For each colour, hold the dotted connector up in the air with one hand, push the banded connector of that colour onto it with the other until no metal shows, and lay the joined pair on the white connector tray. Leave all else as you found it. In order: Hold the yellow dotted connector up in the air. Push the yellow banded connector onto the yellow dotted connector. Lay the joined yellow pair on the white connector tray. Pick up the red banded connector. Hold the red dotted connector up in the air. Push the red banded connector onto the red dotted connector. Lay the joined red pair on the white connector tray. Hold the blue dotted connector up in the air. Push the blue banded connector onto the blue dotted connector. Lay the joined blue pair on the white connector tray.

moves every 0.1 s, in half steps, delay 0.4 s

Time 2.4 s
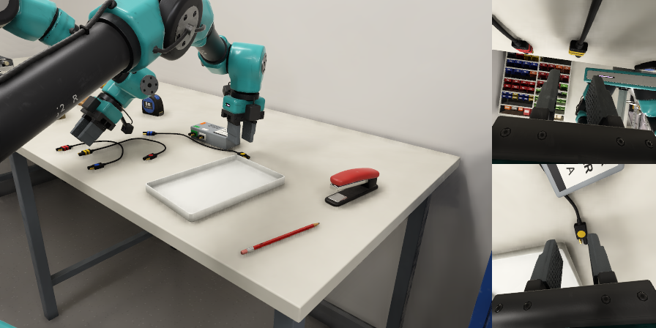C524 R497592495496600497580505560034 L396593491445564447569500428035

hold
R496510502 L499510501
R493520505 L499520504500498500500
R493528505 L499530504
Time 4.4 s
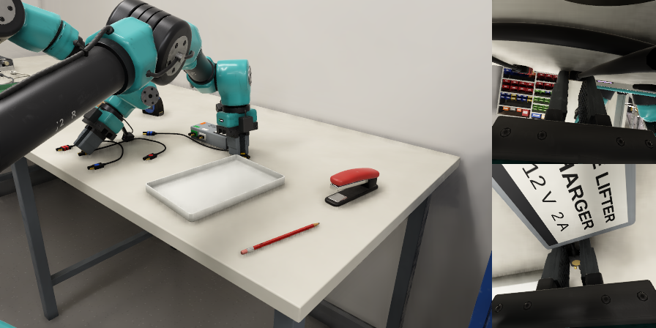C524 R497602499507599492579500561016 L396600492445564447570500428016

R498476496500482500500 L503486500501494499500
R497470492500470503500 L511476500504488498500
R491466486500454506500 L528464499507476498500
R488466481500440506500 L547456500511464500500
R485468475500430506500 L569454499511452500500
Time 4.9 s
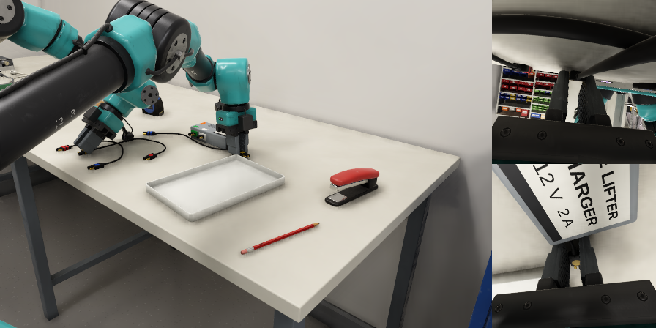C524 R496600499507599492577500564016 L396599492446564446571500429016

R483474468500426506500 L588458499510446498500
R480478463497426506500 L599468499507448495500
R476480458497424506500 L609474497505450494500
R473482456499424507500 L613482496503452494500
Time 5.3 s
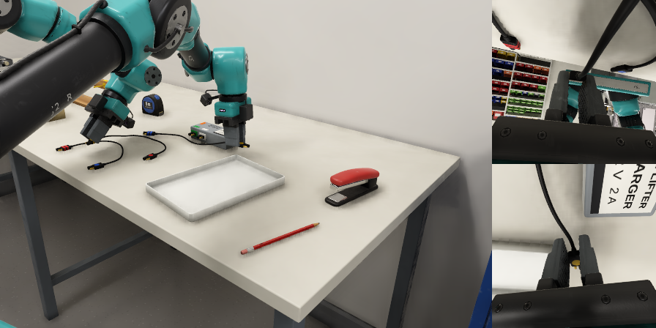C524 R494593495506600495547501588016 L404591492458569440584504446016

R470482453500424506500 L616484493500454494500
R468486452499422504500 L616486490494456495500
R470488453499424504500 L611488486490458493500
R470488453500424506500 L602492478487462493500
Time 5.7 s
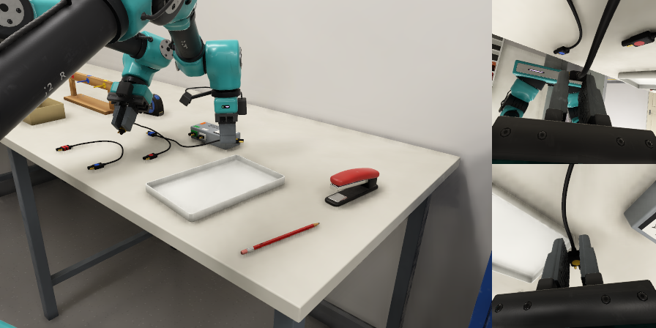C524 R489588487505600497492503600016 L426584492485573433598504481016

R470490456502424504500 L589494471488468495500
R470492459502424504500 L568498470490478496500
R470494462504424504500 L546498474491486498500
R472494469506424503500 L525500482
